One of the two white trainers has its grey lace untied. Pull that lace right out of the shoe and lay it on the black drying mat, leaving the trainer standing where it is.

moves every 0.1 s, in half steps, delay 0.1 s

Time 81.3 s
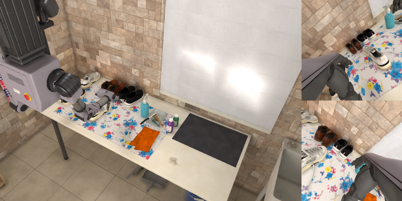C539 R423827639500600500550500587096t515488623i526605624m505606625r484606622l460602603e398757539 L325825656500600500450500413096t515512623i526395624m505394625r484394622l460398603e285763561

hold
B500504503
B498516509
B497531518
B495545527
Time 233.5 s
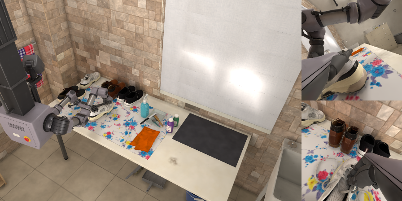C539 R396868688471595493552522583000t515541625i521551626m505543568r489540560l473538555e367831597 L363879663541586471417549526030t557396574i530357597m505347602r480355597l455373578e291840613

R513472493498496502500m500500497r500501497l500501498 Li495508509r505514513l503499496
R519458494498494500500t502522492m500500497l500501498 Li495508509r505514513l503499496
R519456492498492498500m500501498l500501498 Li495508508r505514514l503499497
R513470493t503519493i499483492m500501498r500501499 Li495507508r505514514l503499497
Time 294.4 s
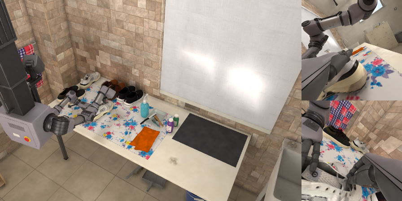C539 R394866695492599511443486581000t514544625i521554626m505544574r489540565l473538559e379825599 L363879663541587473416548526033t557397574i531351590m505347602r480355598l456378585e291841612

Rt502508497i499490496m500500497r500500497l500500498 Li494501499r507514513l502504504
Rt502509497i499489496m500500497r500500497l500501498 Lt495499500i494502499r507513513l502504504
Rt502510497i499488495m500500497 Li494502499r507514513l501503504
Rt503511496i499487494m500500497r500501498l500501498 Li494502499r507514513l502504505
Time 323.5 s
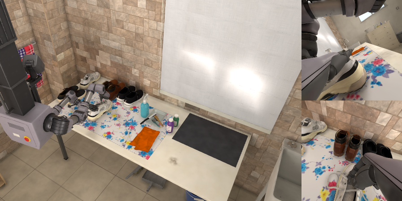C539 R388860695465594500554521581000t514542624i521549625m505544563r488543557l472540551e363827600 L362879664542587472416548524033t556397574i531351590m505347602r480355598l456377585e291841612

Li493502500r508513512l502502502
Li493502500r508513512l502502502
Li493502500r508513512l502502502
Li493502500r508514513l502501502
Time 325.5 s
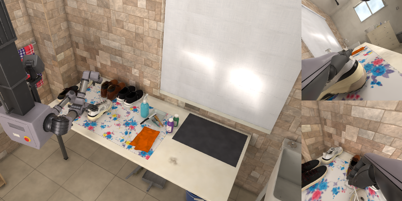C539 R373823705461591511534503594000t511543624i521549625m505545563r488543556l472541551e359815607 L362880663542587472416548524033t556397574i531351589m505347602r480355597l456378585e291841612

Rt506516494 Li493502501r508513513l502501502
Rt506517494i499484493m500500499 Li493502500r508513513l502502502
Rt506520492i499482491 Li493502500r508513513l502502502
Li493502500r508514513l502502503
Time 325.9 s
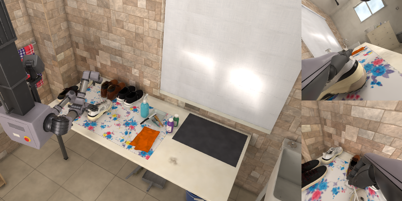C539 R373823704461591511534503594000t511543624i520548625m505545563r488543556l472541551e360815607 L362880663542587472416548524033t556397574i531351590m505347602r480355597l456378585e291841612

Li493502501r508514513l502502503
Lt495498500i493503501r508514513l502501503
Rt506519493 Li493502500r508513513l502502503
Li493502500r508513513l502502503
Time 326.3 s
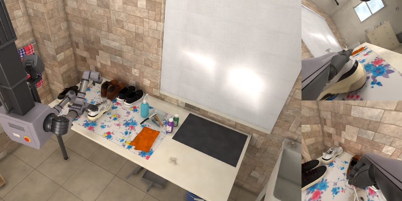C539 R373823704461591511534503594000t511543624i520548625m505545562r488543556l472541551e360815607 L362879663542587472416548524033t556397574i531351590m505347602r480356598l456377585e291841612

Li493502500r508513513l502501502
Li493502500r508513513l502501501
Li493502500r508513513l502502502
Li493502500r508513513l502503504
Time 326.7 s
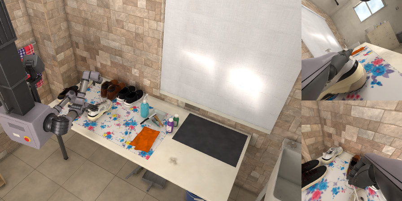C539 R373823704461591511534503594000t511543624i521548625m505545562r488543556l472541551e360815607 L362879663542587473416548524032t556396574i531351590m505347602r480356598l455376583e291841612

Li493502500r508513512l502504505
R494508497 Li493502500r508512512l502503503
R481530508498498504500 Li493502499r508512512l502504504
R468556519495496508500 Li493501499r508512511l502503503
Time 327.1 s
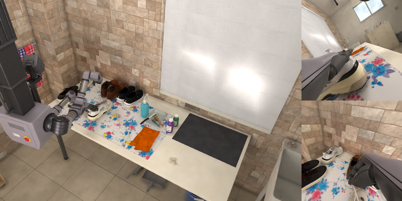C539 R373824705461591511534503594000t511543624i521548625m505545562r488543556l472541551e360815607 L363879664542587473416548525032t557397574i531352591m505347602r480356599l456377585e291841612

R468570519495496508500 Li493501498r508512511l502504504
R472574515497496506500 Li493501498r508511511l502503502
R483574508500496504500 Li493501498r508511510l502504503
R490578503 Li493501498r508511510l502503502
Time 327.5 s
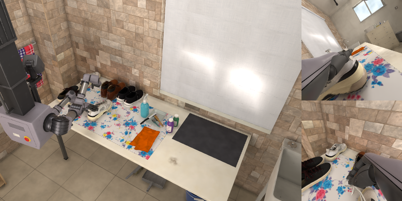C539 R367837709456590507531507595000t511543624i521548625m505545562r488543556l472541551e359815607 L363879664542587474416548525032t556396574i531352591m505347602r480356599l456377585e291841612

R496576500500500502500 Li493501498r508510510l502503502
R498574500500500502500t506516494i499485493 Li493500497r508510510l502501500
R500552498502500500500t505508497i500493497m500499503r500499502l500499502 Li493500497r508510510l502502500
R501532494t504493499i501508500m500498507r500499505l500499504 Li493500497r508510510l502500499
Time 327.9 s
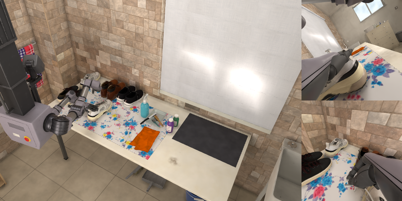C539 R366853710455589507530508595000t511543624i521549625m505545563r488543556l472540551e359818606 L363879664542587473416548525032t556396574i531351590m505347602r480356598l455377584e291841612

R499520494502500500500t504482500i502519501m500500508r500496507l501497506 Li493501498r508510510l502501499
R501518494502500500500t505480501i502522501m500500509r500498507l500499505 Li493501498r508510510l502500498
R501512494m500500506r500499506l500499504 Lt495498499i493501498r508510510l502500498
R500506496502500498500t500494500i500505500l500500503 Li493501498r508510510l502499498
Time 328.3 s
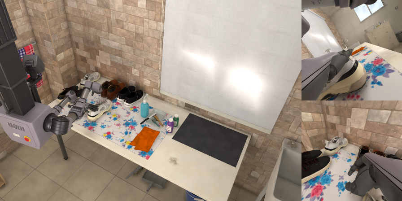C539 R366856710455589508530506595014t515527625i522567626m505544572r489539564l473538557e359820605 L362879664542587473416548525033t556396574i531351589m505347602r480356598l455376583e291841612

R506496503513500495500 Li493501498r508510510l501499497
R513486507523500490500t499501500 Li493501499r508510510l502499497
R520470504517504488500 Lt495499501i493501499r508510511l501499497
R525456497505510489500t500503500i500498500 Li493502500r508510511l501499497
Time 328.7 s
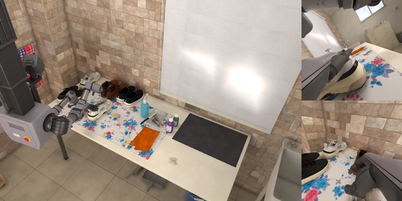C539 R369853712460590519530494595017t515524625i522569626m505544574r489540566l473538559e358823603 L362880663541587472416548524032t556396573i531350588m505347602r480355597l455374580e291841612

R532458485495516491500t500506500i499495500 Li493502500r508511511l501499496
R543474473489522493500i499495500 Lt497499500i493502500r508511511l501499496
R552498461485526494500t500505500i499494500 Lt497499500i493502500r508511511l501499496
R559516454480526496500t500505500i499494500 Li493502500r508511512l501499497
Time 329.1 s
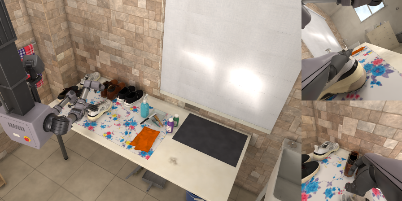C539 R377846709467593519541496591010t515529625i522564626m505544574r489540566l473538559e358823603 L362880663541587472416548524033t556396574i531350588m505347602r480355596l455373579e291841612

R564526449480528498500t500504500 Li493503501r508512512l501499497
R564526451480528496500t501505499i500495499m500500499r500500499 Li493503501r509512512l501499497
R564526451480528496500t500501500i500499500m500499500r500500499 Li493503501r509512513l501499497
R559524454482526496500m500500501r500501500 Li493503501r509512512l501499497
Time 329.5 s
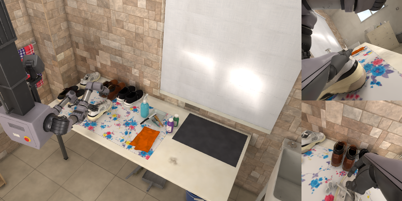C539 R390851699473595512559507580001t515535624i521558625m505544574r489540566l473538559e361827601 L362880663541587472416548524033t556396574i531351588m505347602r480355596l455373579e291841613

R535518470488516497500m500500501r500500501 Lt497500501i493503501r509513513l502499497
R514510485 Li492503502r509513513l502499497
Li492503502r509513513l501499497
R498502496 Lt499500500i492503502r509513513l501499497
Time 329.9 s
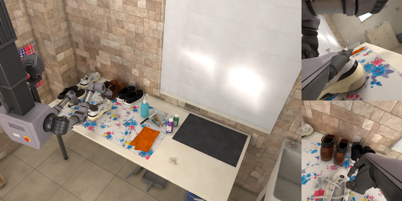C539 R397853695475596508567511574003t515534625i521559626m505543575r489540566l473538559e364828599 L362880663541587472416548524033t556397575i531351589m505347602r480355597l455373579e291841613

R494508495498500502500t500501500 Li492503502r509513513l501499497
R481534492491504509500 Lt500499500i492503502r509513513l501499497
R469560487484506514500 Lt494497500i492503502r509513513l501499497
R473568487489506511500 Lt498499499i492503502r509513513l501499497
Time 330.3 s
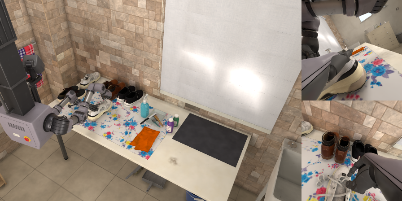C539 R395858694471596505567516572002t515534625i521559626m505543575r489540566l473538559e363828600 L362880663541587472416548524033t557397575i531351589m505347602r480355597l455373579e291840613

R485556492496502504500 Lt495498499i492503502r509514513l501499497
R492542495 Li492504502r509514513l501499497
R496524498 Lt497499500i492504502r509514513l501499497
R498514496 Li492504502r509514514l501499497
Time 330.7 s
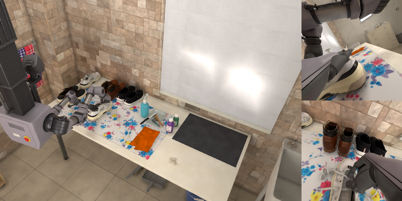C539 R392868693469595502568521570001t515535625i521558625m505543575r489540566l473538559e362829599 L362880663541586472416548524033t556396574i531351589m505347602r480355597l455373579e291840613

Li492504502r509514514l501499496
Li492504502r509514514l501499496
Rt500502500i500500501 Li492504503r509514514l501499496
Rt500506500i500497501 Li492504503r509514514l501499496
Ri500496500 Li492504503r509515514l501499496
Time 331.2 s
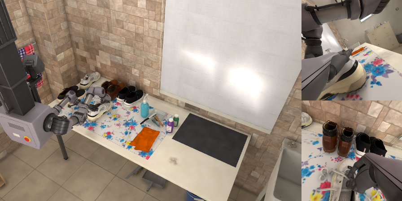C539 R392868694469595503568520570000t515535625i521556626m505543575r489540566l473538559e362829599 L362880663542586472416548524033t556396574i531351589m505347602r480355597l455373579e291841613

Rt500506500i500494500 Li492504503r509515514l501499496
Rt500506500i500494499 Li492504503r509515514l501499496
Rt500507499 Li492504503r509515514l501499496
Rt500508499i499495498 Li492504502r509515514l501499496
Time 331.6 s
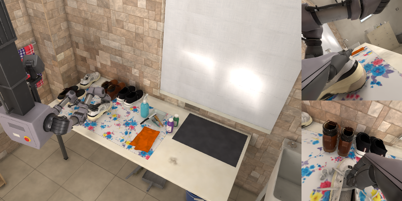C539 R392868694469595502568521570000t515540626i521551626m505543575r489540566l473538559e362829599 L362880663542586471416549524033t556396574i531351589m505347602r480355597l455373579e291840613

Rt501508498i500493498m500500499r500500499 Li492504502r509515514l502499496
Rt502514495i499487495m500500497r500500497l500500498 Li492504502r509515514l502499496
Rt503519492i499483492 Li492504502r509515514l502499497
Rt504519492i499482492m500500497r500500497l500500497 Li492504502r509515514l502499497
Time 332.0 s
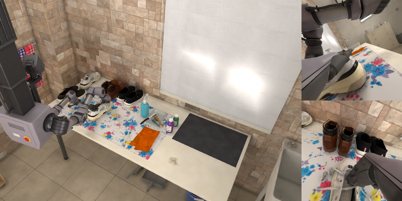C539 R392868693469595502568521570000t512544625i521548625m505543572r489540564l473538558e362829599 L362880663542586471416549524033t556396574i531351589m505347602r480355597l455373579e291840613

Rt505519492i499482491m500500497r500500497 Li492504502r509515514l502499497
Rm500500497r500500497l500500498 Li492504502r509515514l501499496
R496492496502496502500t506516494i499486493m500500497r500500497l500500498 Li492504502r509515514l501499496
R492478499504488504500t505511497i499491496m500500497r500500497l500500498 Li492504502r509515514l501499496
